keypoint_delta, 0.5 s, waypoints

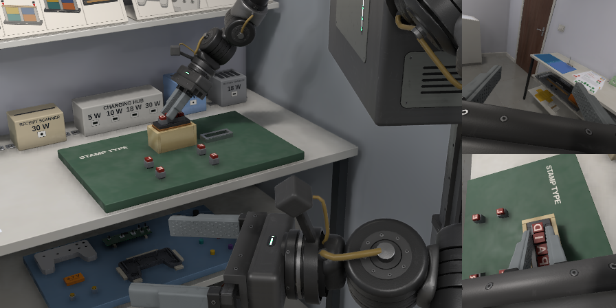R -166 614 1609, -60 71 -36, -50 1 86, 21. L -70 362 557, -97 7 21, 21 -1 98, 110. Camera 727, -1 41 91, 100 2 0

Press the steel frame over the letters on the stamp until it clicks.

R500505501498500503502500495 L500500500
